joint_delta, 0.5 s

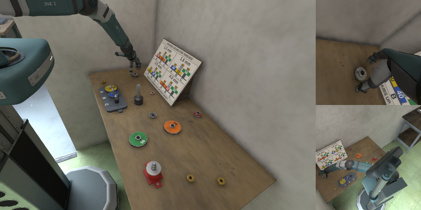R joints -51 82 57 4 0, 499 565 47, 0 0 -100, 63 78 0, 82, tips 15 -2 124, 24 95 126, 6 95 125. Torso joints 865. Base. Camera 373 -461 571, 24 73 -64, 97 -25 8

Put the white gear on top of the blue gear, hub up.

R500539451510500475t500512500i500488500m500487500 B500500500
